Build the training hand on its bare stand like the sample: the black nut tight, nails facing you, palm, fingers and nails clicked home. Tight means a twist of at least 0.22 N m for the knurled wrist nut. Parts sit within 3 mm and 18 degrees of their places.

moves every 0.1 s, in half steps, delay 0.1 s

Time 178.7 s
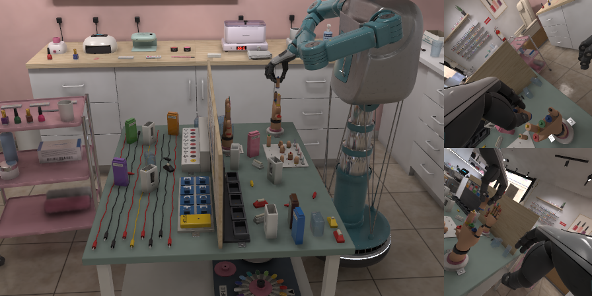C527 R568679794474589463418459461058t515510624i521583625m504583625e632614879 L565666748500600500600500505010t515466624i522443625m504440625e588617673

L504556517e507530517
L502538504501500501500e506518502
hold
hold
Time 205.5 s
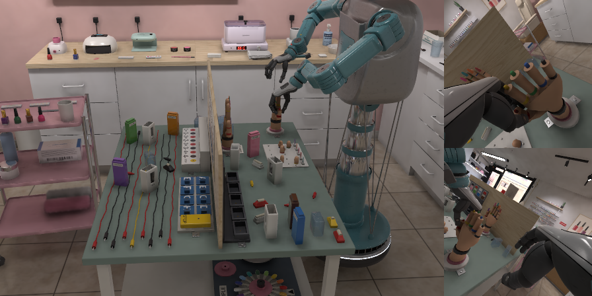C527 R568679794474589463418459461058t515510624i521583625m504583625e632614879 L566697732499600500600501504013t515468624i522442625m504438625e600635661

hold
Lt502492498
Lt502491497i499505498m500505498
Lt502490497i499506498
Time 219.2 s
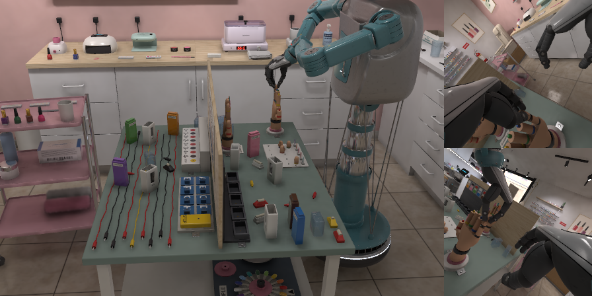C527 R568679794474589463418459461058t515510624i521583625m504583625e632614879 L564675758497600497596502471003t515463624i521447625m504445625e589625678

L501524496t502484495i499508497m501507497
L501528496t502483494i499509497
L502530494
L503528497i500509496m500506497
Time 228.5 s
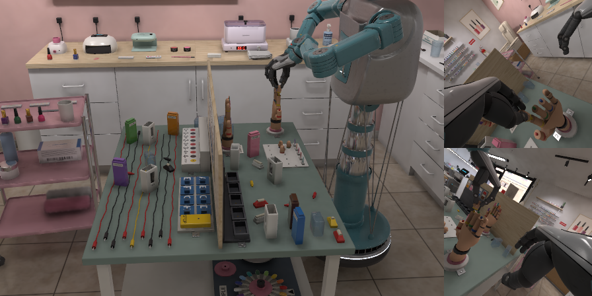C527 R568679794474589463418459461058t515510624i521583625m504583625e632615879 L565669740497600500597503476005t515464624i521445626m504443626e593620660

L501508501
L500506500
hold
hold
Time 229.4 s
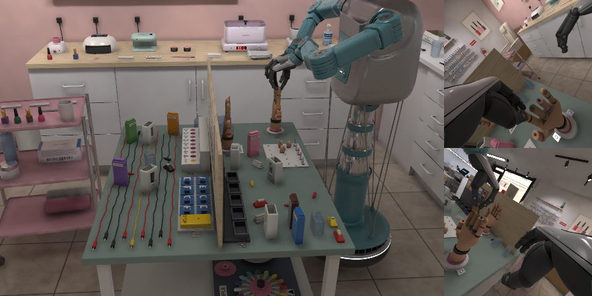C527 R568679794474589463418459461058t515510624i521583625m504583625e632615879 L566671740495600500597505476004t515463624i521446625m504444625e593622660

L501524496
L501528496
L502532494
L502528494
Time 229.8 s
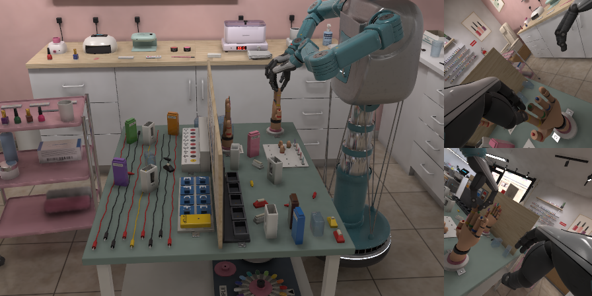C527 R568679794474589463418459461058t515510624i521583625m504583625e632615879 L566673740495600500597505476004t515464624i521446625m504444625e594623660

L502530494
hold
hold
L501518499t501491497i500506498m500504499
L501508499t500501500i500501500m500501500
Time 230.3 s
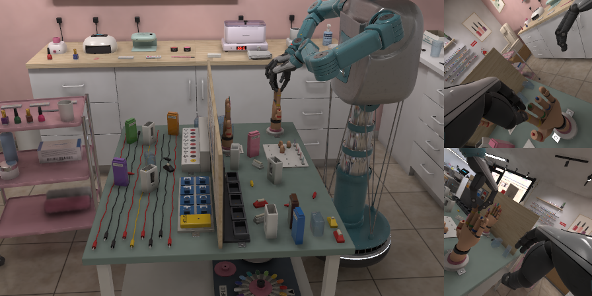C527 R568679794474589463418459461058t515510624i521583625m504583625e632615879 L566673740494600501597506476003t515463624i521446625m504444625e594623659

L500506500i500499500m500499500
L500502500t500501500i499498500m500498500e497492503
L501488499t500502500i500498500m500498500
L499474492t500503500i500497500m500497500
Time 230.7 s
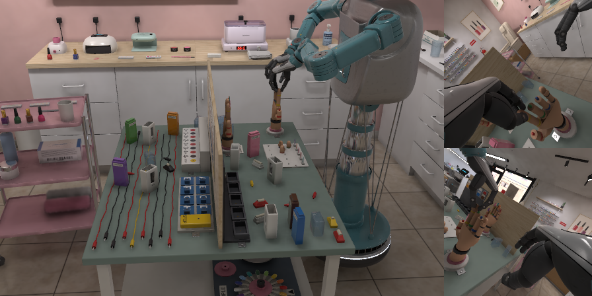C527 R568679794474589463418459461058t515510624i521583625m504583625e632615879 L566673740496600500597504476007t515465624i521444625m504442626e593622660

L498470469500508500500t500508500i500490499m500492499
L497478444500520500500t500506501i500490500m500493500
L497504422500540497500t500504500i500493500
L497524412498560496500t500501500
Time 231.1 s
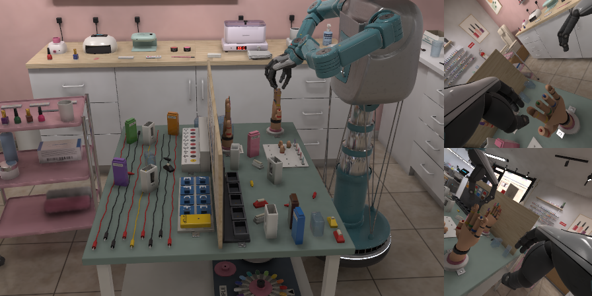C527 R568679794474589463418459461058t515510624i521583625m504583625e632614879 L565668734496600500595504470021t515471624i521436625m504435625e596618652

L498534415500570497500e571458405
L497536425501572496500
L496536441503566497500
L497536455501560499500e510462482
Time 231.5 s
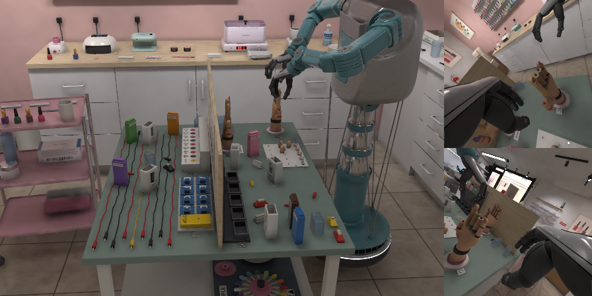C527 R568679794474589463418459461058t515510624i521583625m504583625e632614879 L565674717499600501571501430024t515472624i521433625m504434626e609610633

L498540463500556500500
L497544470499556499500
L497548476499556499500e494536513
L499556483499562499500e494566522
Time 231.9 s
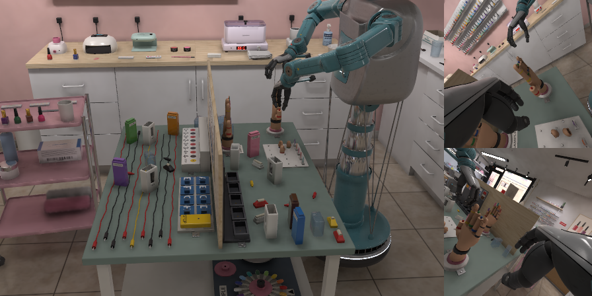C527 R568679794474589463418459461058t515510624i521583625m504583625e632615879 L564682708500600501538501407024t515472624i521433625m504434626e610606632

L502566489499570499500e484570536
L503576497500574500500e468562554
L501580501500574500500e463556566
L501582501500568500500e462552573
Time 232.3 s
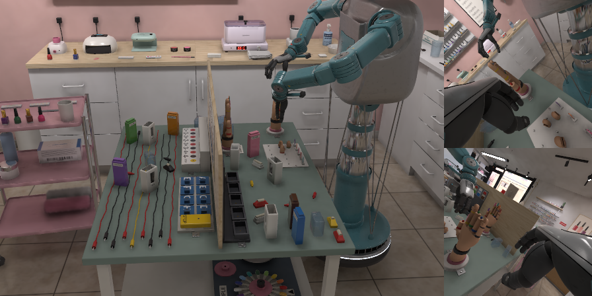C527 R568679794474589463418459461058t515510624i521583625m504583625e632614879 L564696705502600500491500400024t515473624i521433625m504434626e606619639

L501580499500560500500
L501566499499544501500
L500550500499530501500
L499530499499516501500
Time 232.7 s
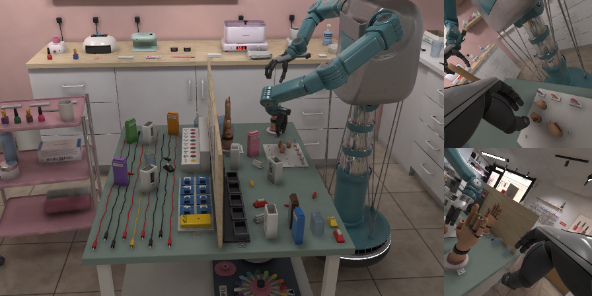C527 R568679794474589463418459461058t515510624i521583625m504583625e632615879 L565712706502600500451501413024t515473624i521433625m504434626e600629654

hold
L499502499
hold
hold
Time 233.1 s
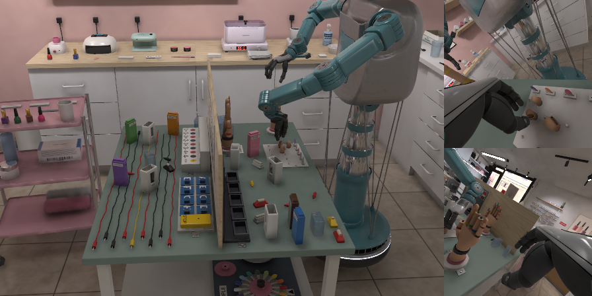C527 R568679794474589463418459461058t515510624i521583625m504583625e632614879 L565716706502600499445500417024t515473624i521433625m504434626e599631657

L505506497499496501500
L510510495500494503500
L512518492500492503500
L510520495501494501500
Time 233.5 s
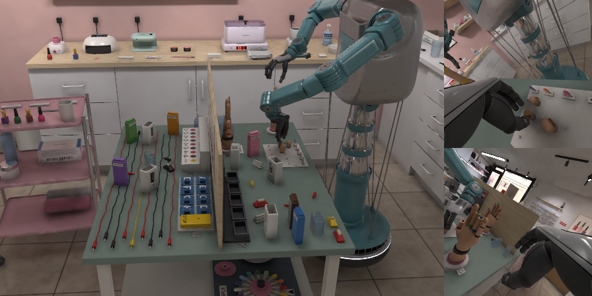C527 R568679794474589463418459461058t515510624i521583625m504583625e632615879 L566717705500600499447500415024t515473624i521433625m504434626e600632656

L505520497
L500516500
hold
hold
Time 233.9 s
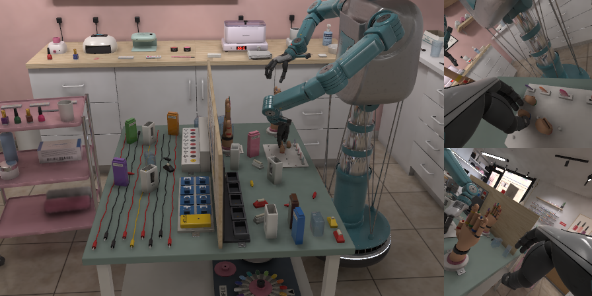C527 R568679794474589463418459461058t515510624i521583625m504583625e632615879 L567721705500600500449500414024t515473624i521433625m504434626e602634656

L500500500
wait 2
Lt500495500i500504500m500506500
hold
Lt500495500i500505500m500506500
Lt500496500i500505500m500506500
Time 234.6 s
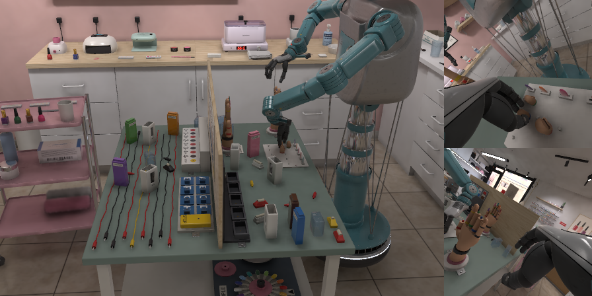C527 R568679794474589463418459461058t515510624i521583625m504583625e632615879 L567721705500600500449500414016t515468624i521437625m504439626e602634656

Lt500496500i500505500m500506500
Lt500496500i500505500m500506499
Lt500501500i500505500m500501499
Li500505500
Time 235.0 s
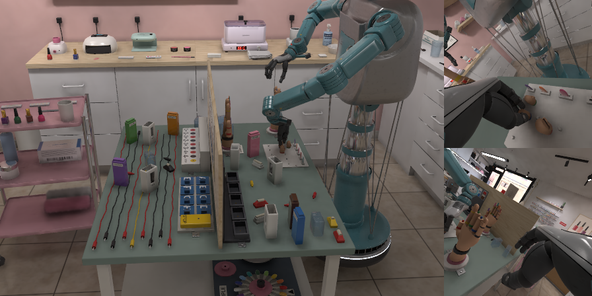C527 R568679794474589463418459461058t515510624i521583625m504583625e632615879 L567721705500600500449500414008t515466625i521442626m504444626e602634656

Lt500496499i500501499m500502499
Lt501490497i500502498m500504499
Lt501490498
Li499504499
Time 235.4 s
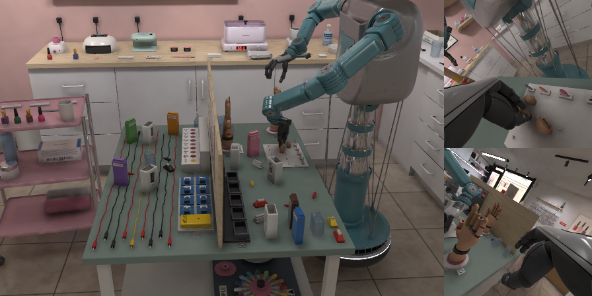C527 R568679794474589463418459461058t515510624i521583625m504583625e632615879 L567721705500600500449500414006t516464624i522443625m503445625e602634656

L501492501i499505499
L502476504
L503458508500490500500t499493498m501504498e501470469
L508442518500474500500e507460453
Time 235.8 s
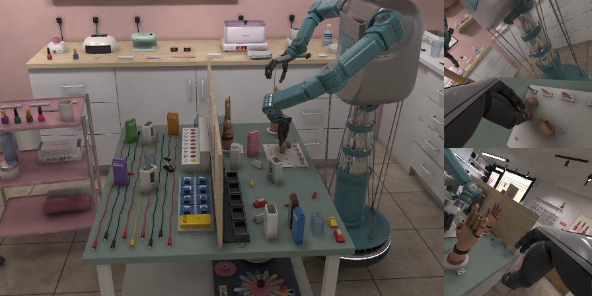C527 R568679794474589463418459461058t515510624i521583625m504583625e632615879 L567718705500600500449500414005t516464625i521443626m503445626e602633655

L510430528500454500500
L514424536500440500500
L515426537500434500500t500492497i500505498
L515434535500434500500t500491497i500506498m500505498
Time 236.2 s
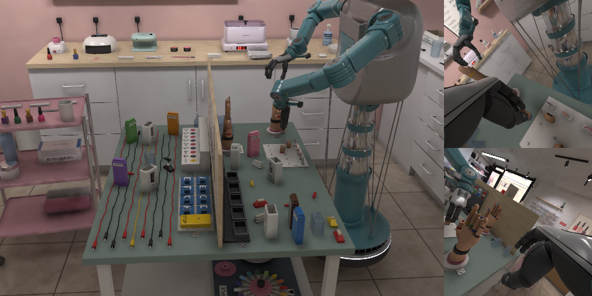C527 R568679794474589463418459461058t515510624i521583625m504583625e632615879 L569703711500600499482499402005t516464625i521443626m504445625e604624644

L512442532503436500500t500489497e508448470
L513448530503438500500i499506498e509464478
L515452529501440499500e514486481
L513452528501438499500i499507497
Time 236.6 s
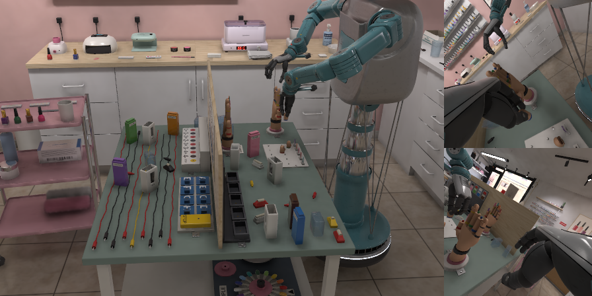C527 R568679794474589463418459461058t515510624i521583625m504583625e632614879 L572691717499600499526499404005t516464625i521444625m504445626e607614637

L510450528501434499500
L509446529500430500500
L508444531501426501500
L506444532501424501500
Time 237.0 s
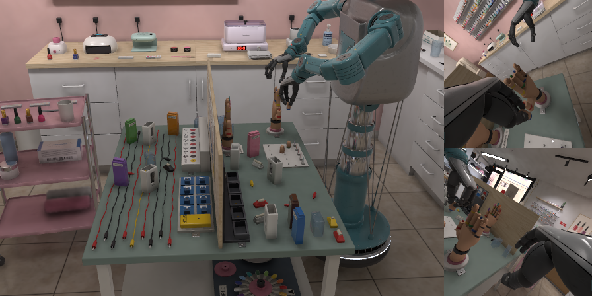C527 R568679794474589463418459461058t515510624i521583625m504583625e632614879 L575681723500600499567499426005t516464625i521444625m504445625e609618635

L508444534501426501500
L505446539500426500500e443522583
L499448547500426500500
L485458556500428500500
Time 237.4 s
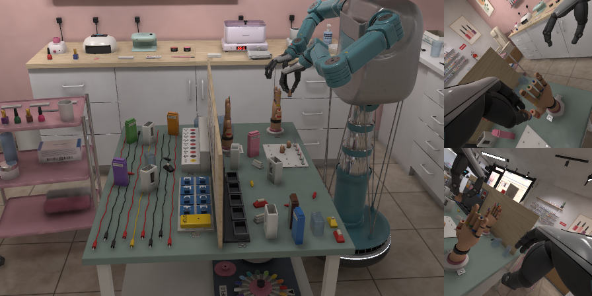C527 R568679794474589463418459461058t515510624i521583625m504583625e632614879 L576669731500600501596500471005t516464625i521444625m504445625e602624647

L471472563499428499500e445512638
L463486566499434499500e452490633
L459498565497442500500t499490496i500506498m501505497e460470617
L462508552499458501500e474466589
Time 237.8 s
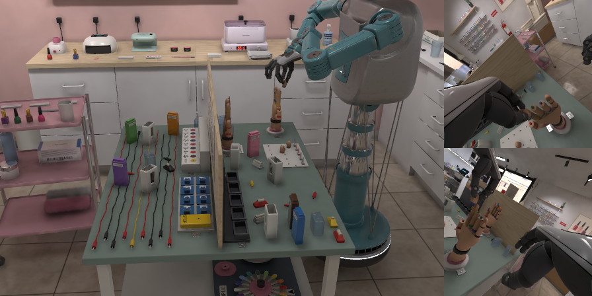C527 R568679794474589463418459461058t515510624i521583625m504583625e632615879 L570664744500600501598500519005t516464625i521444625m504445625e591626673

L473514537500474500500e484470558
L484512521500488500500e492482530
L492506509e498492511
Lt499491497i499505498m500505498e500498500
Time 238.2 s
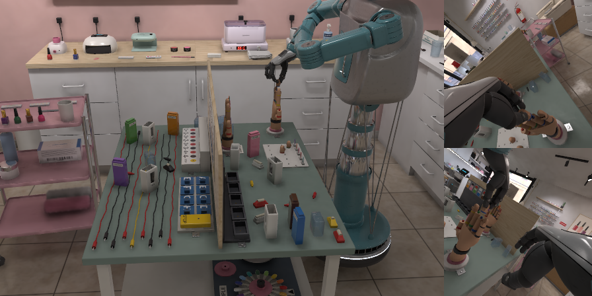C527 R568679794474589463418459461058t515510624i521583625m504583625e632615879 L565666751500600500593500536005t516464624i522444625m504445625e587620687

Lt499493498i499504499m500504498
hold
hold
L500500500499502501500e497492497
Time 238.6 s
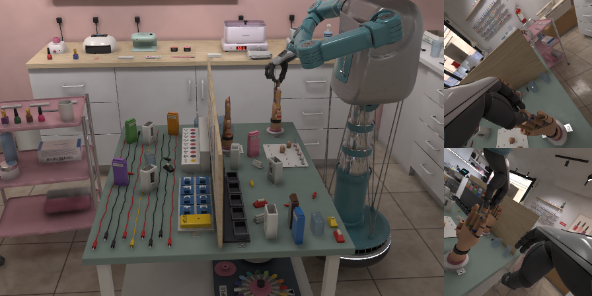C527 R568679794474589463418459461058t515510624i521583625m504583625e632614879 L565666751500600500593500536005t515465624i521444625m504445625e587620687

L500502500499506501500e496484496
L500504500499512501500e494480492
L503506500499516504500
L503508500498524506500
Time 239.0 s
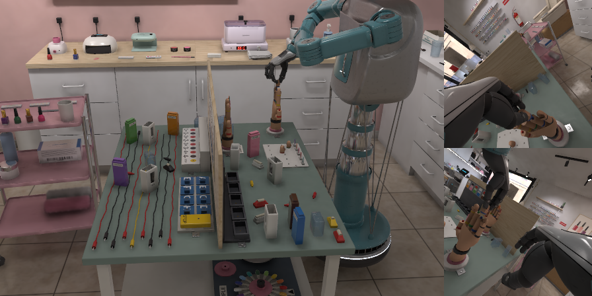C527 R568679794474589463418459461058t515510624i521583625m504583625e632614879 L565667751498600499595502530005t515465624i521444625m504445625e586617686

L501508501496528504500e498486485
L501508501496528504500
L501508501495526506500
L501508501496522504500
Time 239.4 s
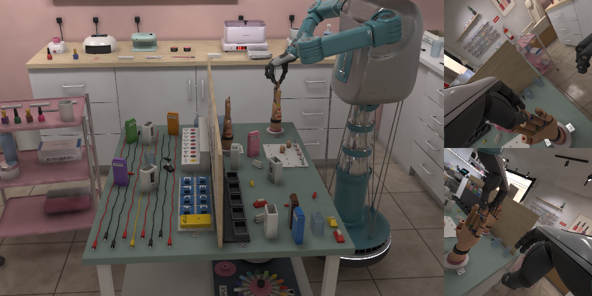C527 R568679794474589463418459461058t515510624i521583625m504583625e632614879 L565668751494600497599506512005t515465624i521444625m504445625e585615683

L500506500497516503500
L500508500
L500508500
hold
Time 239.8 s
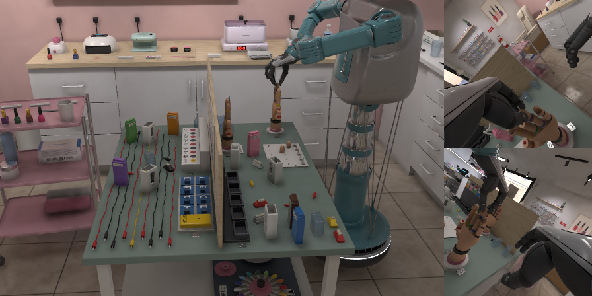C527 R568679794474589463418459461058t515510624i521583625m504583625e632614879 L565670751492600496600509502005t515465624i521444625m504445625e585614681

hold
L500508500t499489497i500506498m501505498
L500512500t500483494i499510496m501507497
L501516499t500483494m501508497
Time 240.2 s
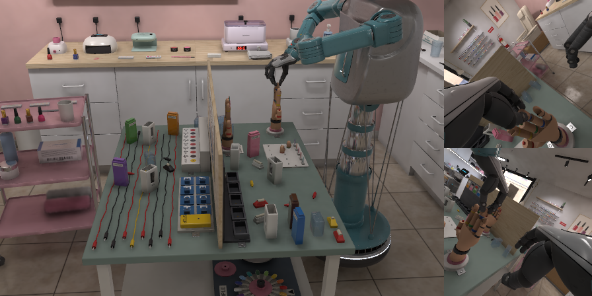C527 R568679794474589463418459461058t515510624i521583625m504583625e632614879 L565670751491600496600509502005t515464624i521444625m504445625e586615681

L501522499i499510496
L501530499m500508496
L503536497t502483494i500511496m500507497
L504540496500500497500
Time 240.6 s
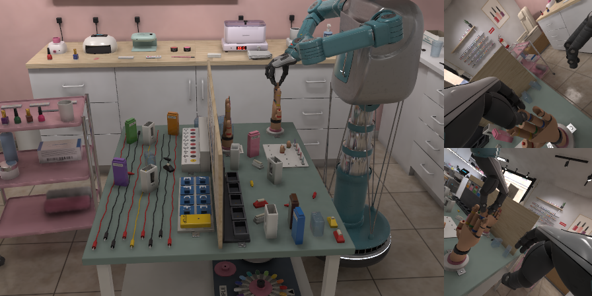C527 R568679794474589463418459461058t515510624i521583625m504583625e632614879 L565670751490599496600510502004t514463624i521444625m504445625e586615681

L502544494
L501544496
hold
hold
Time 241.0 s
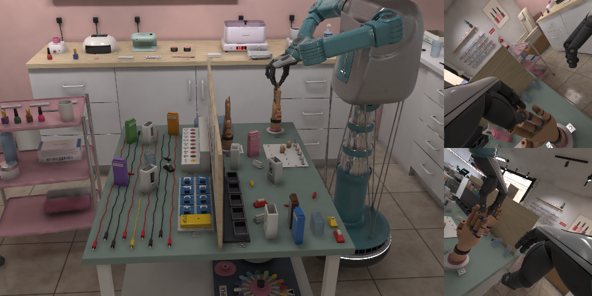C527 R569679794474589463418459461058t515510624i521583625m504583625e632615879 L566670751490599497599510502003t514462623i522444625m503443625e586616681

L497544497
hold
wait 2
L497544497
hold
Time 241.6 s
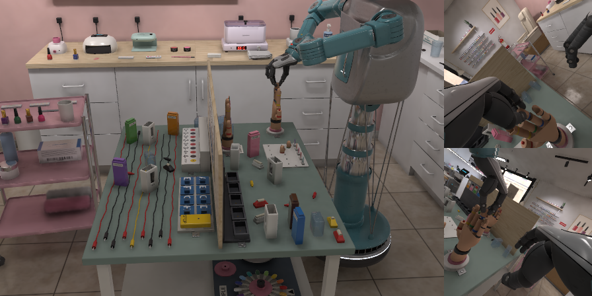C527 R569679794474589463418459461058t515510624i521583625m504583625e632615879 L565670751490599497599510502003t514462623i522444625m503443625e586616681

hold
L494544498
hold
hold
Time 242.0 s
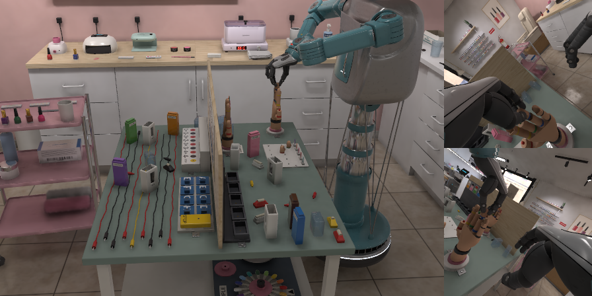C527 R569679794473589463418459461058t515510624i521583625m504583625e632615879 L565670751490599497599510502003t514462623i522444625m503443625e586616681

hold
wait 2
L494544498
hold
hold
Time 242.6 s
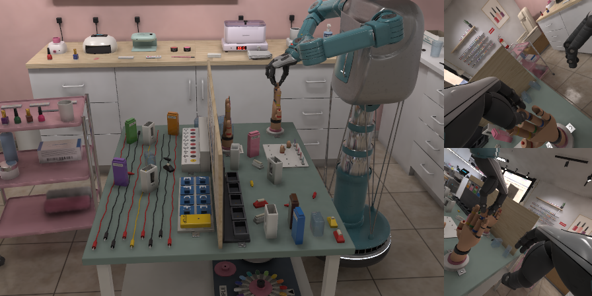C527 R569679794473589463418459461058t515510624i521583625m504583625e632614879 L565670751490599497600510502003t514462623i522444625m503443625e586616681

L493540496
hold
hold
hold
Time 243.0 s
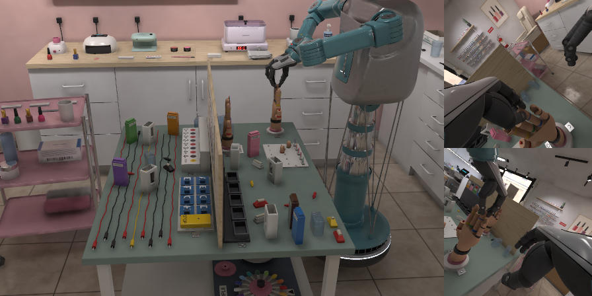C527 R569679794474589463418459461058t515510624i521583625m504583625e632614879 L565672752491600497600509502003t514462623i522444625m503443626e586617681

L494518498t502488497i498508497m501506498
L493506499t501496499i499503499m500502499e497494503
L493504499t500501500i500499500m500499500
L496502499m500498500
L497488497t500500499i501497500m500497500
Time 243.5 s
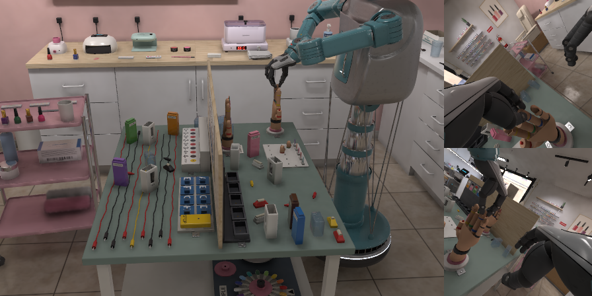C527 R568679794474589463418459461058t515510624i521583625m504583625e632615879 L565672752492600496600508502006t514464624i522444625m503443626e586615681

L498470493t500500499i501497500m500497500
L501454474t500504500i500493500m500493500
L508452451t501508501i499492500m500492500
L516474421500500497500t501507501m501494499e512478420
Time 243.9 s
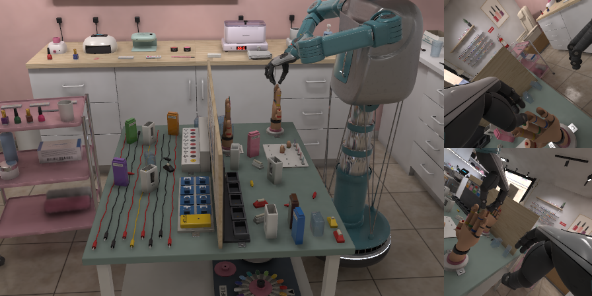C527 R568679794474589463418459461058t515510624i521583625m504583625e632614879 L564666749492600496600509502012t514466623i523440625m503439626e585613679

L519504402e525488402
L518542404501500496500e537512404
L516570418501500496500e540526415
L513590431501502496500e541536432
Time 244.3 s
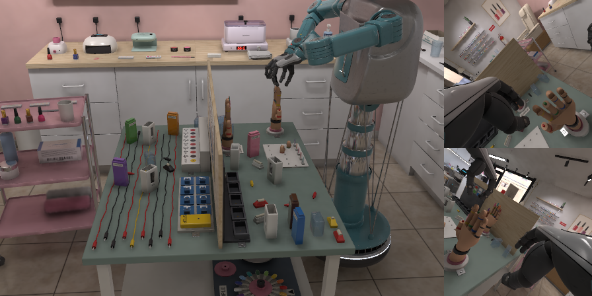C527 R568679794474589463418459461058t515510624i521583625m504583625e632614879 L568666731493600497600507502025t515473624i522434625m504433625e590611661

L510596440501502496500e542538446
L511600443501500496500e543540455
L511600445502500494500e540534461
L511602445e539534465
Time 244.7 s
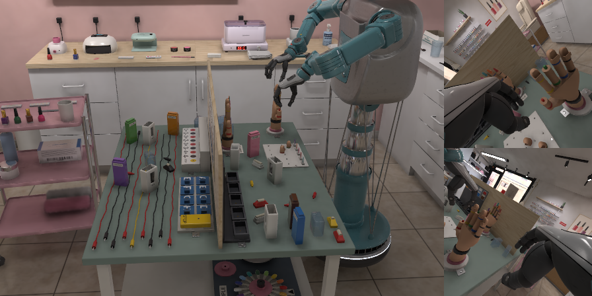C527 R568679794474589463418459461058t515510624i521583625m504583625e632614879 L570685718496600498600504501025t515473624i522434625m504433625e599618648

L511598445501500496500e538532472
L511590448e534528477
L508578454501500499500e527524484
L506562466501500499500
